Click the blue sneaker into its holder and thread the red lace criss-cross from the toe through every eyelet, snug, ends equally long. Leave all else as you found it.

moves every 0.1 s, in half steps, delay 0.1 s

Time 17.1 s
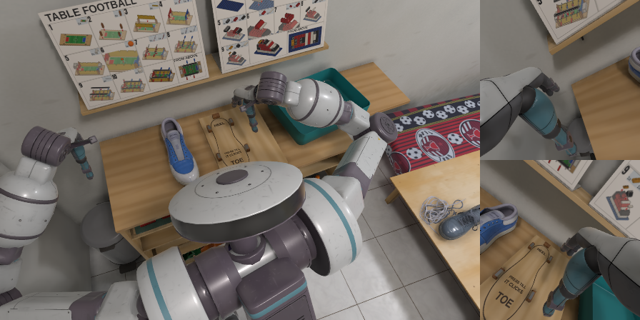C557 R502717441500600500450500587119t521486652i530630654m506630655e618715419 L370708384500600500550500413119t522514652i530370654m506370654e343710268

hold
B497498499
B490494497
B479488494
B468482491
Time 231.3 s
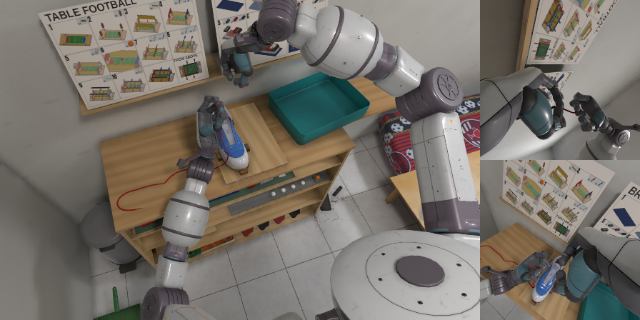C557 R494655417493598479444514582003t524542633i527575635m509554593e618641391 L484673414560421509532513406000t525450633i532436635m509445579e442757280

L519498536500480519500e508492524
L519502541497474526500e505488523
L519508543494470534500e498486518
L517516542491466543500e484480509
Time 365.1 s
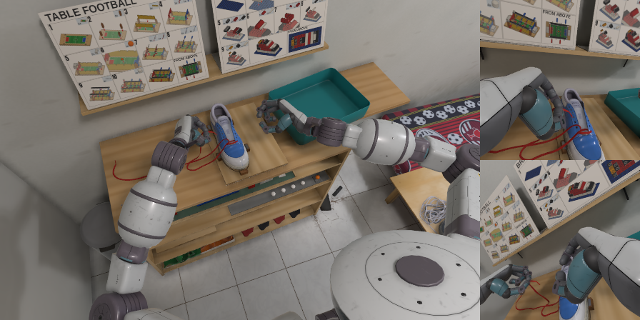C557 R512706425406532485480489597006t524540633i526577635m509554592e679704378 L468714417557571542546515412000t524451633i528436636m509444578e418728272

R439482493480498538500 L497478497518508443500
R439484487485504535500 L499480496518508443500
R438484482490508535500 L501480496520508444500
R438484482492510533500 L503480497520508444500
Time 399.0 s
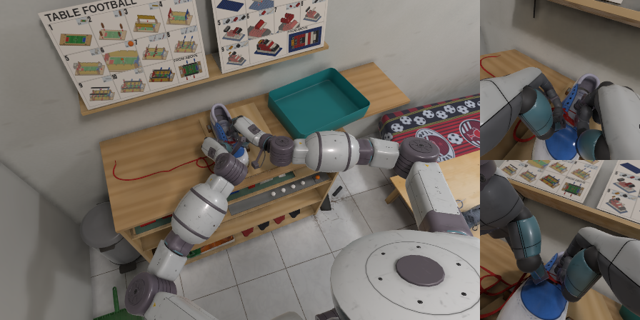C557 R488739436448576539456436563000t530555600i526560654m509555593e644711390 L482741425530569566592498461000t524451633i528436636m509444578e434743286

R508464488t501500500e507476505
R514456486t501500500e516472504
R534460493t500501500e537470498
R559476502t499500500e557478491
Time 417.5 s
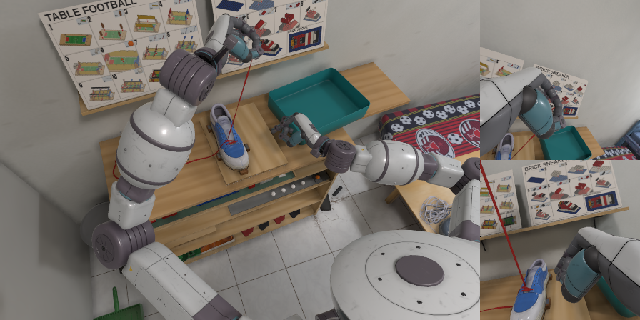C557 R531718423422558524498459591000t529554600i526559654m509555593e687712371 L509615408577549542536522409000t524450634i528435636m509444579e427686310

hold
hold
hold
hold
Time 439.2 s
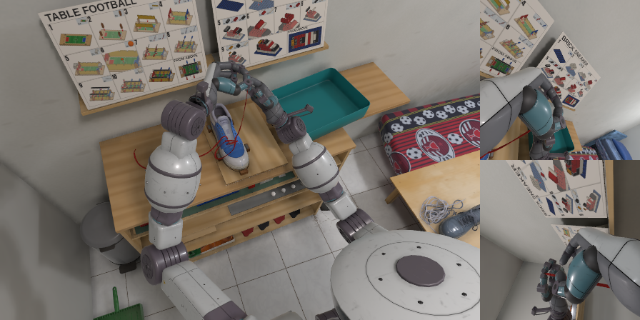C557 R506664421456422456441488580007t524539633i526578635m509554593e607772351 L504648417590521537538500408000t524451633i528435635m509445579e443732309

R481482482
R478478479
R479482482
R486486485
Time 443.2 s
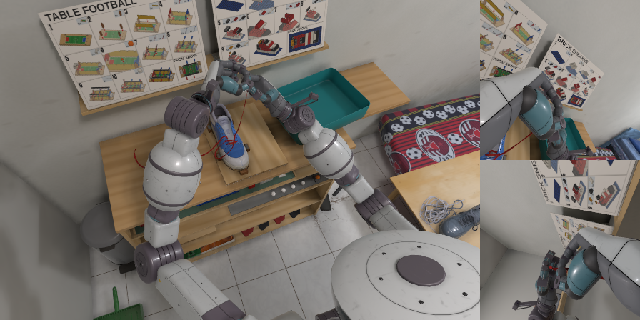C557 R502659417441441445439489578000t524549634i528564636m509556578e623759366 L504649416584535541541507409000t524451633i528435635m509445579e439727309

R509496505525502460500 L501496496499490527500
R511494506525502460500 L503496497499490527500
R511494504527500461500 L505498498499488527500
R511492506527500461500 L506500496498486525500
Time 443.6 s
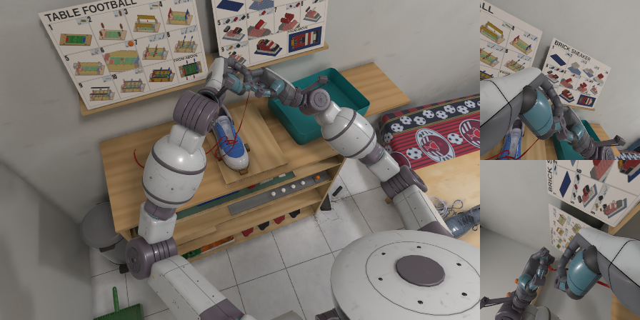C557 R503659417428469438437492577000t524549634i528564636m509556578e643738378 L504649416572551547545516412000t524451633i528435635m509445579e436719310

R509494505527502461500e557384535 L506498496496484524500
R509492505527502461500e549384530 L505500498496484524500
R509492503527502461500e535392525 L507500498494484523500
R509492505527502461500e527398520 L506502500494484523500
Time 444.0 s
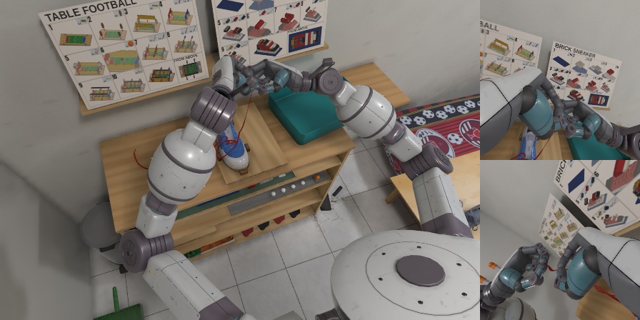C557 R505659418424501435435495576000t524549634i528564636m509556578e654715386 L505650416557563553552522417000t524451633i528435635m509445579e434711312

R509494505525502460500 L508502501492484523500
R509492503524500462500 L508502501491482520500
R508494503522500469500 L508502501492484516500
R503496503512502483500
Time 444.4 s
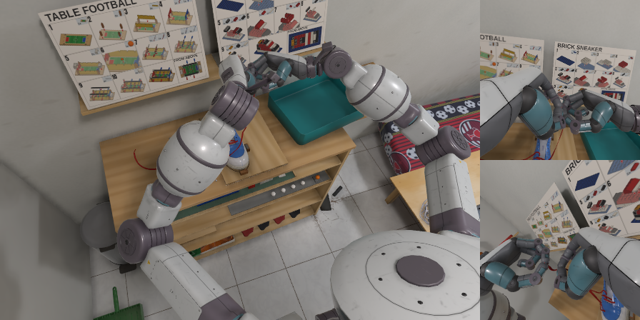C557 R507659419428532438435500576000t524549634i528564636m509556578e657696390 L506651416540573555558526423000t524451633i528435635m509445579e435702316

hold
R500502500501500498500
R500500500
hold
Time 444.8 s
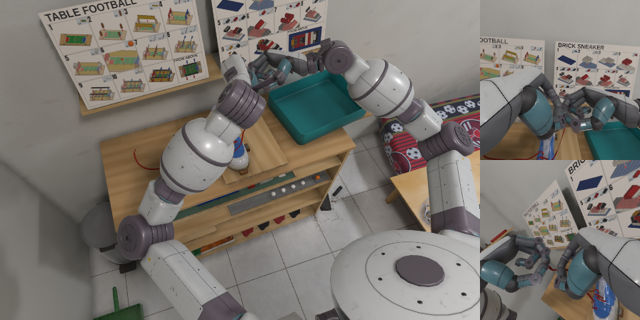C557 R508659420429537440435500576000t524549634i528564636m509556578e657692390 L506651416537575555559526424000t524451633i528435635m509445579e436699317

hold
hold
L498502499
L496506499
L494508498
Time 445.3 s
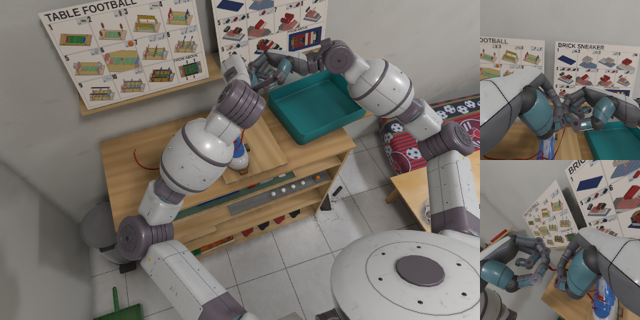C557 R508659420429537440435500576000t524549634i528564636m509556578e657691390 L506651416537575555559526424000t524451633i528435635m509445579e435700317

L494506498
hold
hold
hold
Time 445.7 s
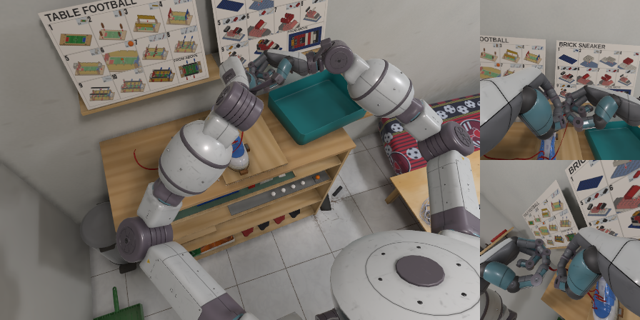C557 R508659420429537440435500576000t524549634i528564636m509556578e657691390 L505652415537575555559526424000t524451633i528435635m509445579e435701316

hold
L499500497
L497500497
hold
hold
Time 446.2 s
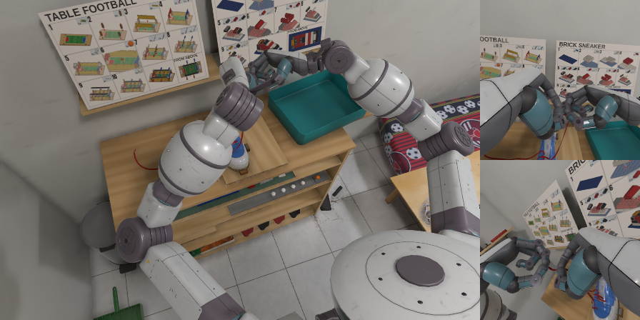C557 R508659420429537440435500576000t524549634i528564636m509556578e657691390 L505652415537575555559526424000t524451633i528435635m509445579e435701316

L500500500
hold
hold
L498498499
L497498497
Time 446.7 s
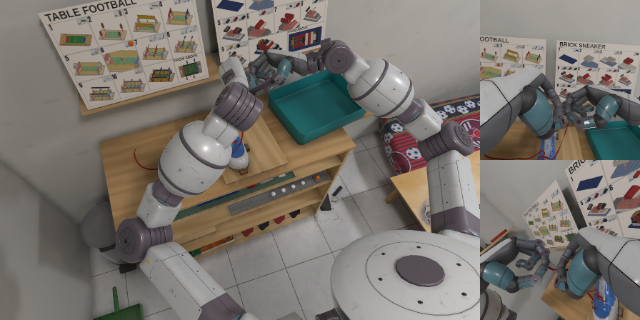C557 R508659420429537440435500576000t524549634i528564636m509556578e657691390 L504652415537575555559526424000t524451633i528435635m509445579e434701316

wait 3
Lt501491495i501508495m500500501
Lt501498498i501501498m500501506
Lt500504499i499493499m499499509
Lt500507500i499491500m499501512
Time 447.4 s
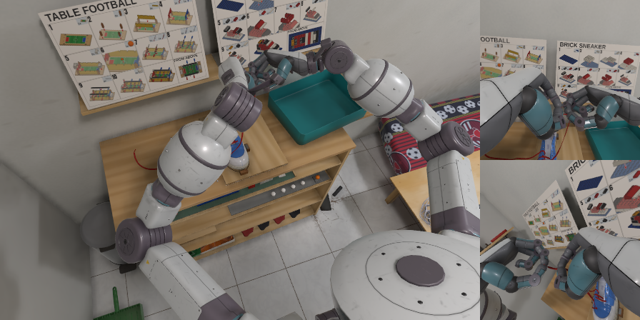C557 R508659420429537440435500576000t524549634i528564636m509556578e657691390 L504652415537575555559526424000t524451633i528435635m509445581e434701316

Lt500507500i498491501
Li499495501m500500503
Lt500501500m500500502
hold
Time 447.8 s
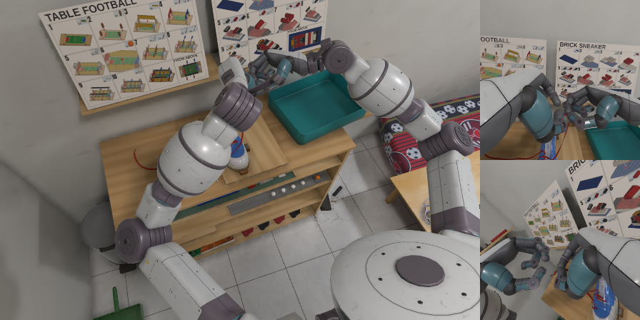C557 R508659420429537440435500576000t524549634i528564636m509556578e657691390 L504652415537575555559526424002t524458633i527425635m508446592e434701316

Li500501500
hold
hold
hold
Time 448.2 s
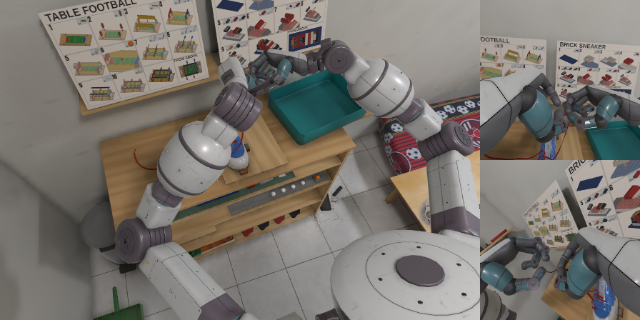C557 R508659420429537440435500576000t524549634i528564636m509556578e657691390 L504652415537575555559526424002t524458633i527425636m508446593e434701316

L495494496
L490484488
L484478479
L483476477e487482489
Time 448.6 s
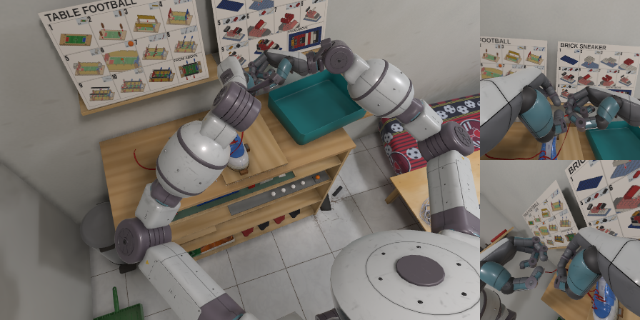C557 R508659420429537440435500576000t524549634i528564636m509556578e657691390 L503650414537575555559526424001t524458633i527426636m508446593e434700315

L482478479e484482486
L481478481
L486486485
hold
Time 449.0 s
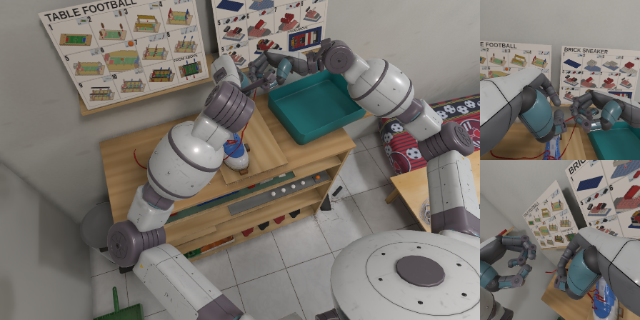C557 R508659420429537440435500576000t524549634i528564636m509556578e657691390 L499646409537575555559526424001t524458633i527426636m508446593e431697313

L498500499
R500500500
hold
R513478507499504504500 L486510497501502503500
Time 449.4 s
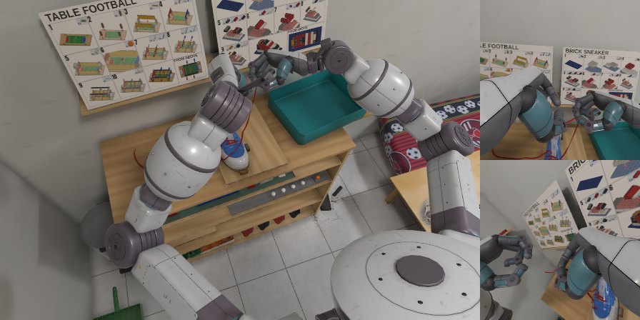C557 R508659420429537440435500576000t524549634i528564636m509556578e657691390 L498645408537575555559526424001t524458633i527426636m508446593e430696312

R538438518495514509500 L460530494503506503500
R558410527493520514500e550468484 L439548491504508506500
R563404527492522516500e555462482 L433552491506508506500
R566422528493522514500 L441554494508508507500
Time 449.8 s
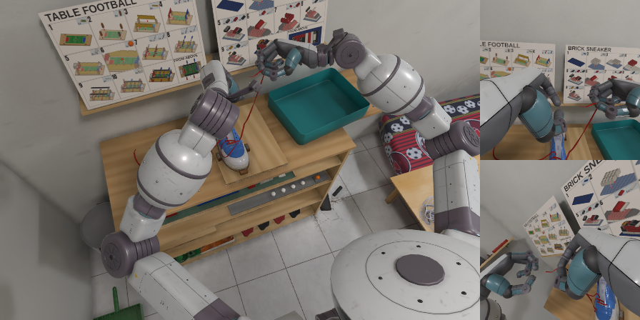C557 R514648423422531445442499581000t524549634i528564636m509556578e663688388 L491650407537575555556529422001t524458633i527426636m508446593e426702305

R573450535495522509500 L449558499508508507500
R583488542501518503500 L462558505505508510500
R590524545506514494500 L473562511504508512500
R593552548508514488500e567504460 L482564515506506513500
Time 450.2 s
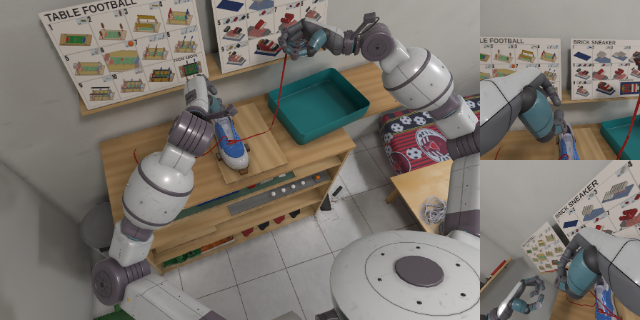C557 R529637431413525457455498589000t524549634i528564636m509556578e675684383 L480662407536575556549536421001t524458633i527426636m508446593e420712292

R591572548510514484500e569504457 L488566517508504513500
R581586542511512483500e559510460 L490566516507504515500
R563596533512512479500e546512466 L492568516505506515500
R535604521514512478500e535508472 L491566518506506513500
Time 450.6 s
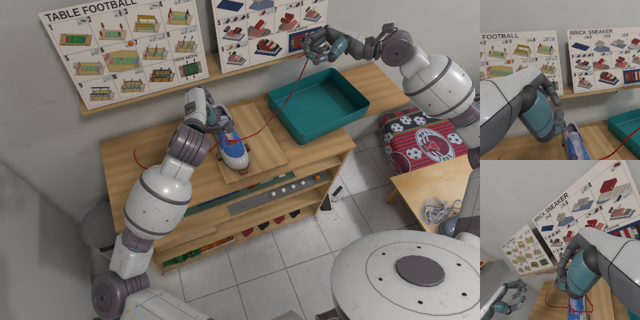C557 R548651441413536468464495593000t524549634i528564636m509556578e689686375 L477676410530575558542545421001t524458633i527426636m508446593e420720284

R511612510516512474500e524504481 L489566517506506513500
R491616501515512471500e515504488 L489568517505506515500
R474614495515512471500e497506501 L491566518507504515500
R461606490515510471500e483508513 L491566518508504513500
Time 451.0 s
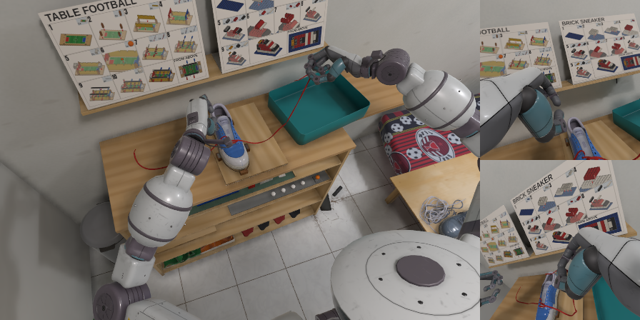C557 R552675444418554480471492595000t524549634i528564636m509556578e695687370 L475689414525576560533552421001t524458633i527426636m508446593e420726278

R452594487515506471500 L494568517506506513500
R442576483515504471500 L493552513505504510500
R434564483515504471500 L495526507502502505500
R428554481514502473500
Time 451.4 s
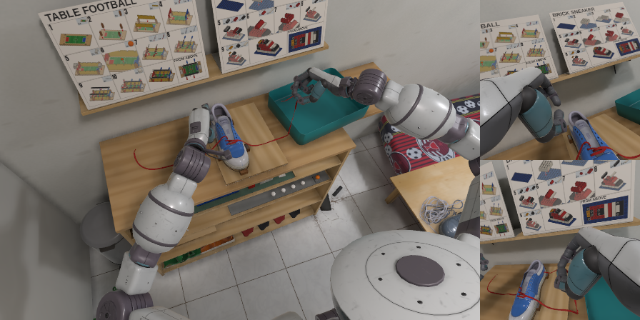C557 R543696442430571490473487596000t524549634i528564636m509556578e689690374 L473702418520575563526558423001t524458633i527426636m508446593e421732273

R425550477514502473500e429504543
R425550479514502473500e423500543
R423548479514502473500e417502542
R440540483510502478500e431504533
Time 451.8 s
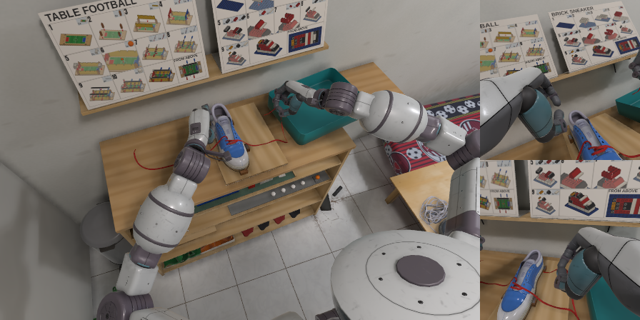C557 R529707438445584499472483594000t524549634i528564636m509556578e675691383 L473703418519575563525558423001t524458633i527426636m508446593e421732273

R469520491
R494502498503500497500
hold
hold
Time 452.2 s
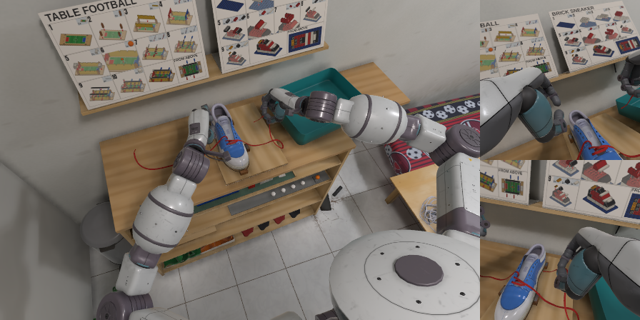C557 R521713436454589503471481594000t524549634i528564636m509556578e666692387 L473703418520575563525558423001t524458633i527426636m508446593e421732273

hold
hold
R499502502 L497500501
hold
